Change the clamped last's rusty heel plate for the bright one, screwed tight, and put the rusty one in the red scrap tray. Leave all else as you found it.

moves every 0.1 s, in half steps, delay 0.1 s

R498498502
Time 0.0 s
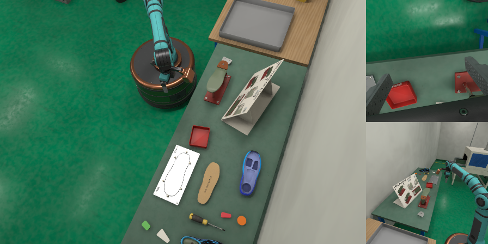C564 R452833469500600500531500595110

B500498500
B501492500
B503485500
R498498500 B504477500
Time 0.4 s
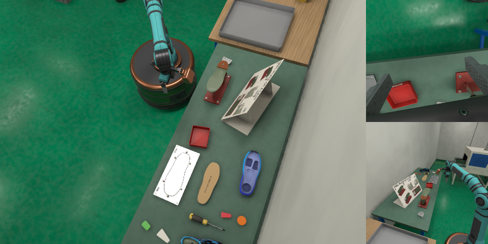C564 R452833466500600500531500595110

B505469500
B506462500
B507456500
B508450500
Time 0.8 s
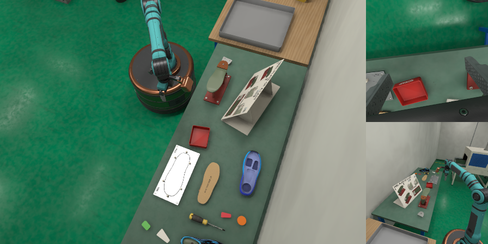C564 R449833450500600500531500595110

B509444500
B510440500
B510436499
B511433499
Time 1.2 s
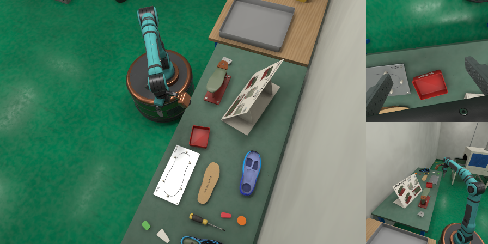C564 R445833425500600500531500595110

B511430500
B512429500
B512428500
B512429500
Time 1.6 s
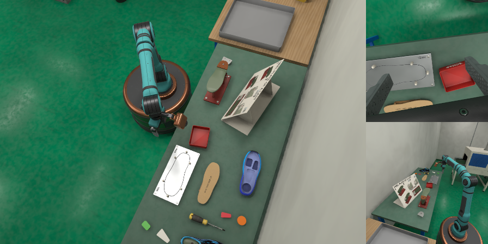C564 R441833394500600500531500595110

B511430500
B511432499
B510435500
B510439500
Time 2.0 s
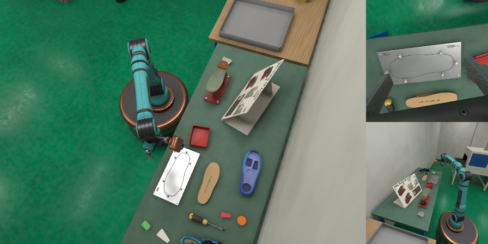C564 R436834364500600500531500595110

B509443500
B509448500
B507454500
B506461499
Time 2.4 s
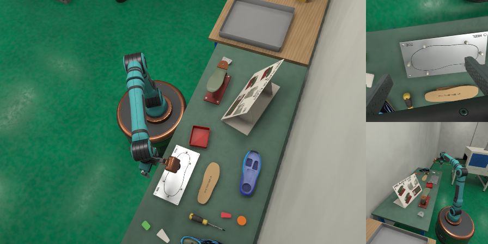C564 R433834342500600500531500595110

B505468500
B504475500
B503483500
B502490500
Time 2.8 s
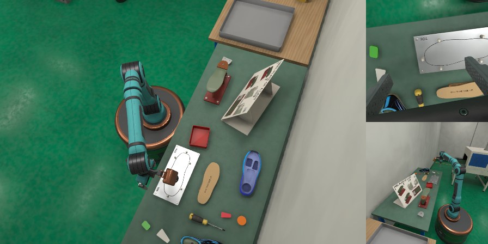C564 R430833330500600500531500595110

hold
hold
hold
R507506493500500496495
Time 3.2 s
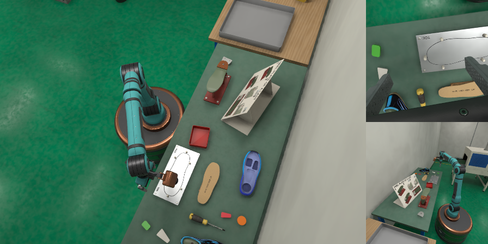C564 R430833330500600500531500595110

R518516484497500492484
R535534470495502487500
R552548458492502479487
R572566442491504471500
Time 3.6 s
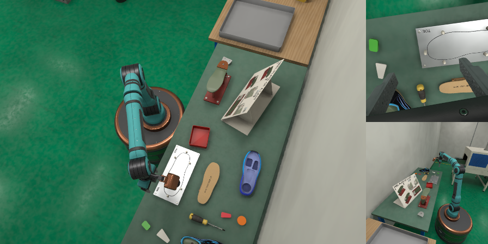C564 R436839325507600498532500595081

R585580428488504465490
R594588419486504461500
R598590417484504460492
R598588419484504460500
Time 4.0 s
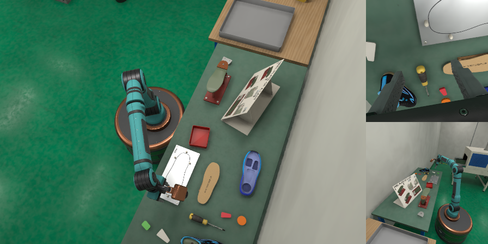C564 R452854311528595490534500594063

R596586419484504460495
R585576428486504465500
R572564440487504469500
R552544456489504477500
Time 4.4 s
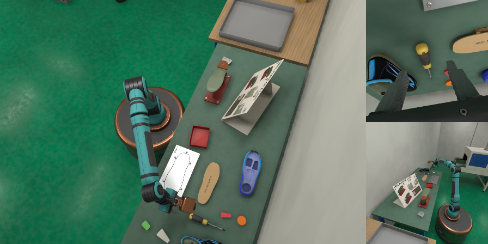C564 R468869298548586482536499593058

R533528472492502485500
R517512486
R508504495498500496497
hold
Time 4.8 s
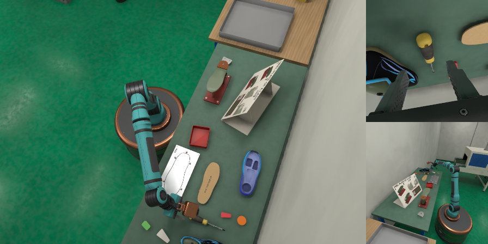C564 R472873294553582479537500593057

hold
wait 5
R496494504
hold
hold
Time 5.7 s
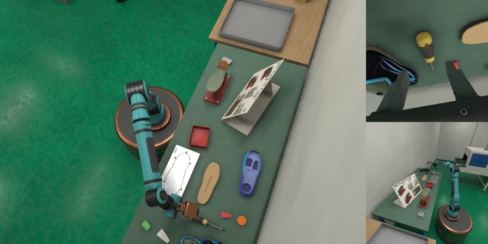C564 R472873294553582479537500593055

hold
hold
R504504500
R508516499
R518534496500502500500
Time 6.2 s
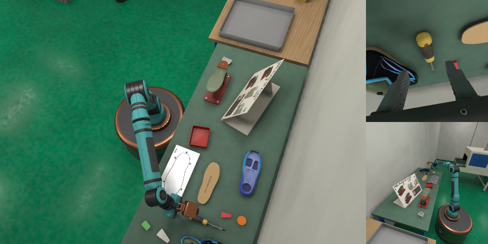C564 R473873294553582479537500593055

R523550493
R531562489
R533568488
R531566489
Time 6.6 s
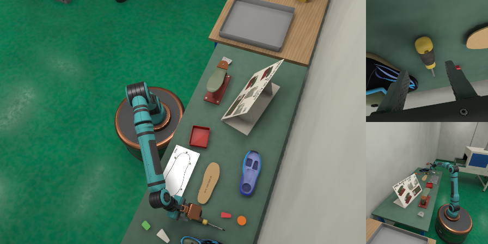C564 R477883292553582478538500593055

R527560491500502498495
R521548494
R517538494498502500495
R514524496
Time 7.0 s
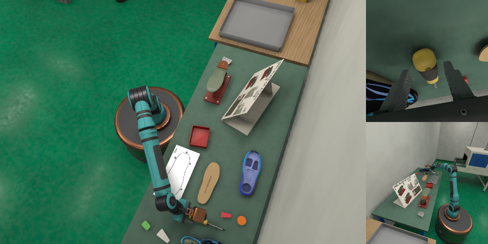C564 R482893290553582478539499592049

R508514499
hold
R500500502
hold
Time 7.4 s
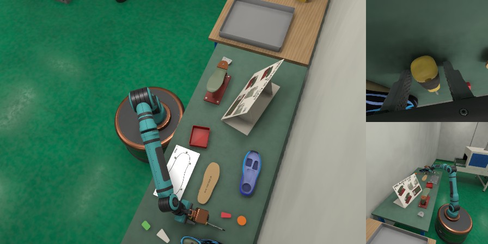C564 R484897289553582477539500592049

R500498502500500500495
hold
R498496502500500500495
R498496502500500500495
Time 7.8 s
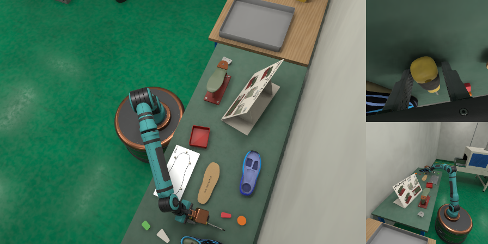C564 R484897289553582478539500592043

hold
R498496502500500500495
hold
R498496502500500498495
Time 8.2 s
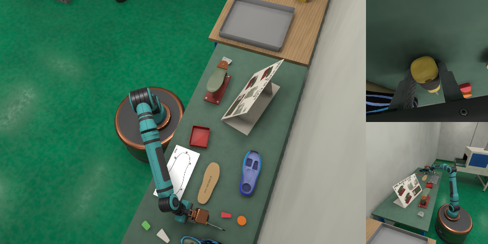C564 R484897289553582478539500592034

hold
R498496502500500500495
hold
hold
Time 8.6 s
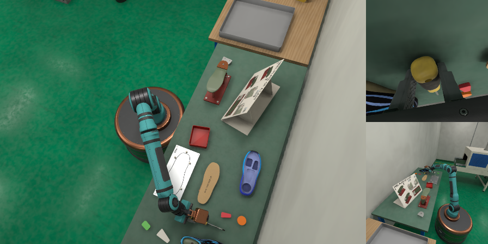C564 R484897289553582478539500592033

hold
R498482500503498506500
R496466498505496513500
R495440492509490525500
R493420487514484539500
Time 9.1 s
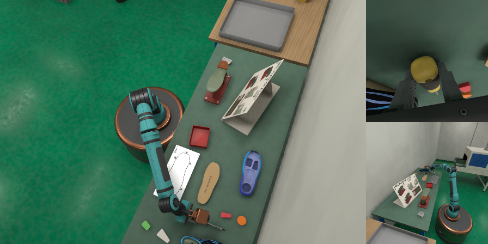C564 R483893289549585480537500593033

R491404477518480550500
R493398471518476558500
R499400470515472561500
R509408469513468563500
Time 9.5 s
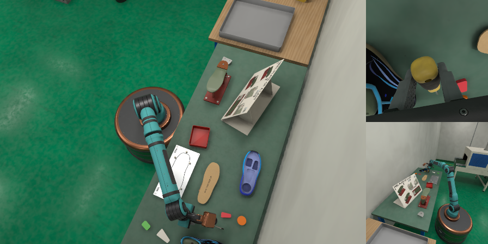C564 R482878285522597494525500597033

R521418472509464563500
R531428472507460564500
R537436474503458564500
R542440477499456563500
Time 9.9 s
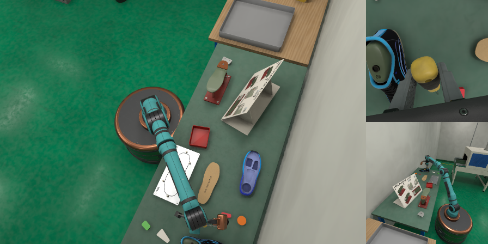C564 R486864279484599500502501600033

R545450485493456563500
R548458495489454562500
R551470508484450560500
R554480518480448557500
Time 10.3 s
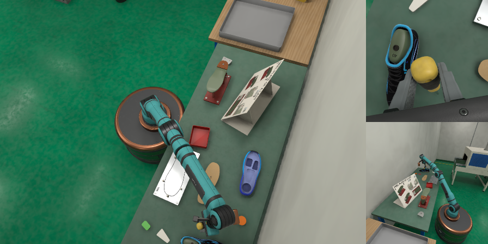C564 R494856276451586486474501597033

R555488526478448553500
R553492526477452545500
R543494522480462534500
R530498517484472522500
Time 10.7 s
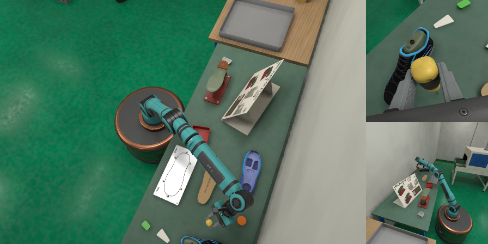C564 R503854279435564459447500585033

R515506510491484511500
R507516505
R502516504502498498500
R500512504507500493500
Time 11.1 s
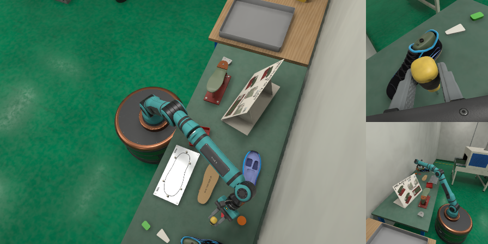C564 R506856281435557450439501579033

R501506506512500485500
R502508504519500476500
R505508506523500471500
R505508506525500469500
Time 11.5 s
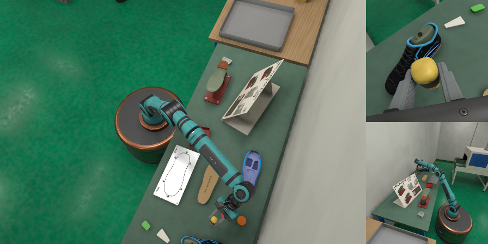C564 R507857281441566454439501579033

R505508506523500469500
R503508506523500469505
R505508506523500469505
R505506506525500469500
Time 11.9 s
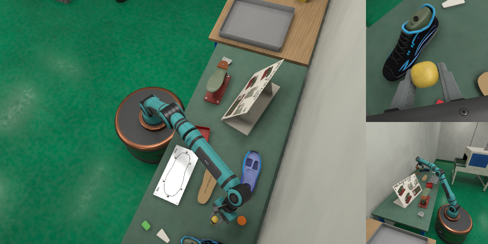C564 R508858282454582464439501579032

R505506506525500469505
R505506506525500469500
R505506508523500467500
R503506508523500467500
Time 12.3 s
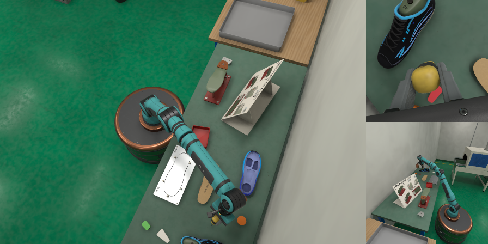C564 R509859283470593477439500579032

R505508508525500467500
R505506506523500469500
R502506504516500480500
R500506504509500489500
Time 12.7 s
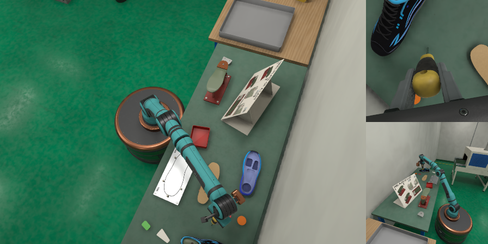C564 R510859284488599490439500580032

hold
R498504502
hold
hold
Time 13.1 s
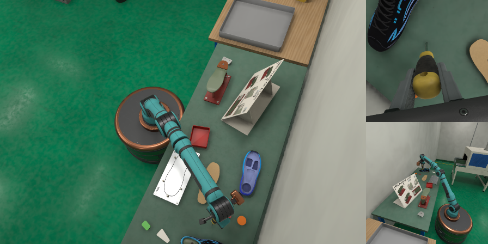C564 R510859284490599492439501580031

R498492502500500500490
R498482502
R499472506
R499466512502504498500
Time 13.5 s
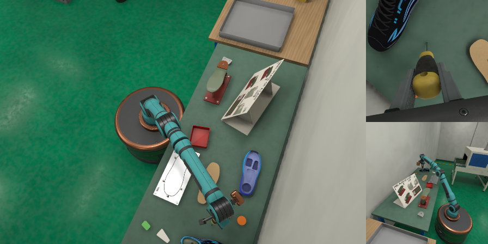C564 R510858283490599492439500580031

R503460532505510493500
R508454553509518487500
R511442585512528479500
R516436611515538472500
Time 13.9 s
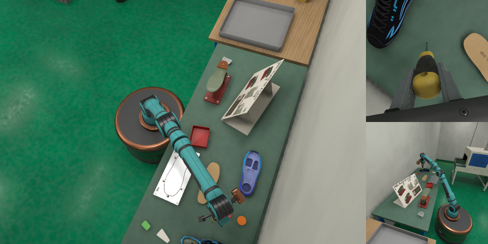C564 R511852289495600496445500584031

R521434633516546464500
R524436644516552460500
R526436650513554456500
R526436650509556455500
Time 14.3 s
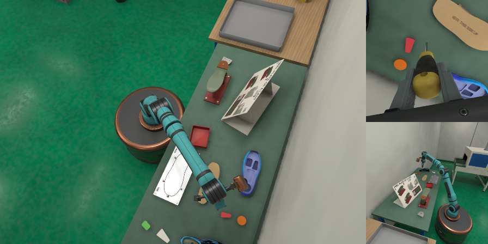C564 R515841312516599504472500596031

R526436648505556453500
R524436646501556454500
R522440644497556458500
R520446645496556466500
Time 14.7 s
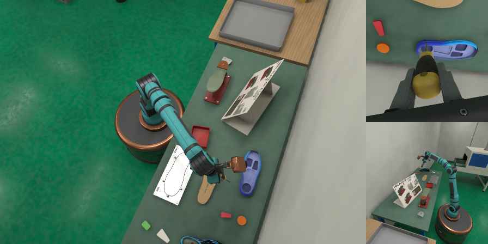C564 R520831338543590497506500600031

R518454645495556476500
R516462647497556488500
R513472652500558500500
R511478654503558508500
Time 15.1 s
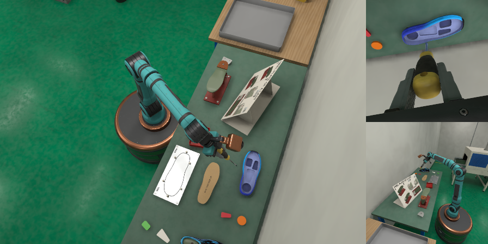C564 R523823363550584479540500592031

R509484654507558511500
R507484654509558513500
R507484654513558513500
R507484656513560511500
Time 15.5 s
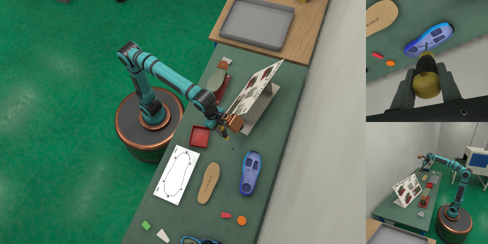C564 R525821390534588467570500571031

R507484658515560510500
R507484660515558508500
R509486660517558508500
R509486660519558506500
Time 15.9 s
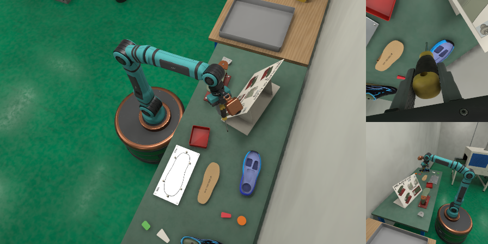C564 R526818418516592466591500542031

R511486660521560506500
R512486662521558504500
R512486662520558502500
R512486664520558500500
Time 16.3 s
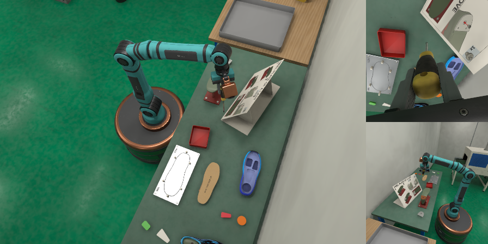C564 R528816447503596472600499506031

R514484663520558500500
R514486663520558498500
R516486663520558496500
R516486661519558494500
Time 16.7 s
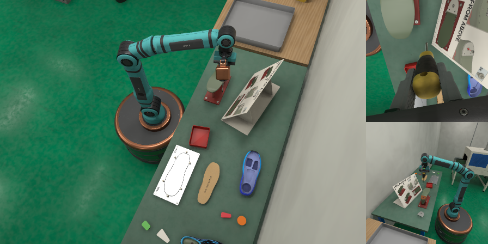C564 R530814475496598483595499470031

R518484661519558494500
R517484657517556492500
R515484641515552492500
R511486620511544493500
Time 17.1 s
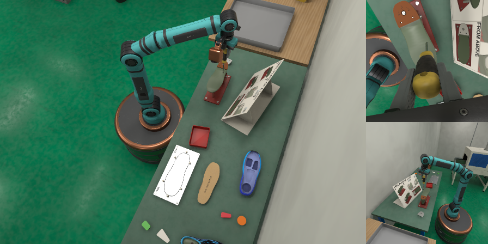C564 R533812504497600493579498438031

R510488587510532495500
R506492558506520497500
R503494530504510500500
hold
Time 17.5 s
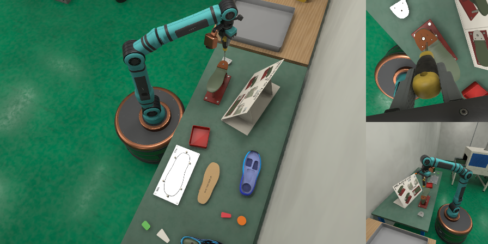C564 R535810519499600498566499424031

hold
hold
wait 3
R498498496
hold
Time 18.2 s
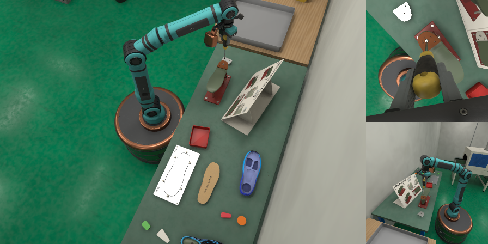C564 R535810519499600498565500424031

hold
hold
R492516497
R487536493502500500500
R487548493
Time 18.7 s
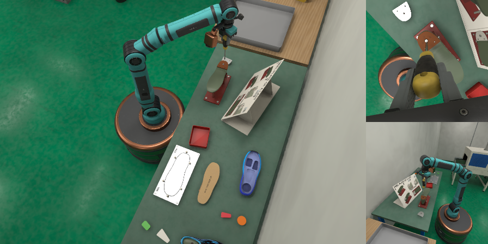C564 R535812519499600498565500424031

R492544497500502500500
R496534498500502500500
R496524500
R496516498
